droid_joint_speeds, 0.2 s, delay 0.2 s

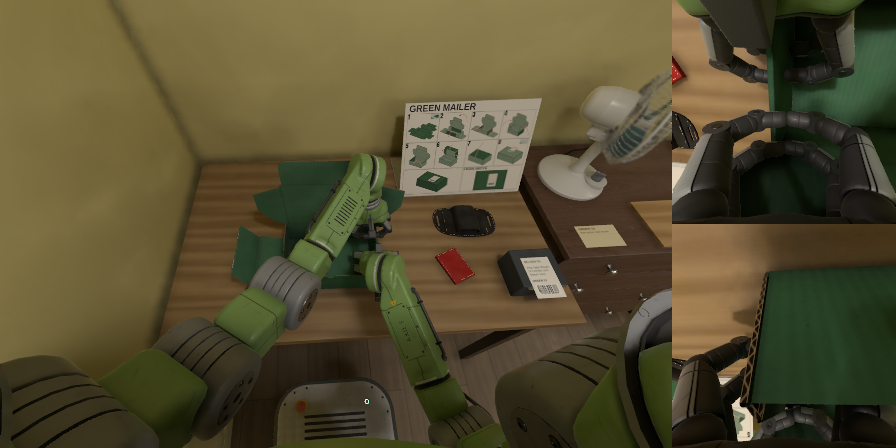R joints -16 -22 19 102 144 80 88, 477 -138 34, 55 -6 -84, 7 100 -3, 13, tips 18 -18 128, 18 11 127, -18 9 121, -18 -16 130. L joints -33 31 18 47 151 112 84, 538 -134 83, 0 -15 -99, 5 99 -15, 0, tips 18 8 131, 18 -4 129, -18 -5 129, -18 7 131. Torso joints 754. Base. Camera 98 -5 808, 55 -3 -84, -6 -100 0

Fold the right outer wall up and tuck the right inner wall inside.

[0.01, 0.01, 0.00, -0.01, 0.01, 0.00, -0.01, 1.00, 0.000, -0.011, 0.004, 0.000, 0.021, 0.018, 0.000, 0.021, 0.019, 0.000, -0.013, 0.010, 0.01, 0.06, -0.12, -0.08, 0.09, -0.18, 0.06, 1.00, 0.000, 0.000, 0.000, 0.000, -0.005, -0.001, 0.000, 0.000, 0.000, 0.000, 0.000, 0.000, -0.002, 0.000, 0.000, 0.00]
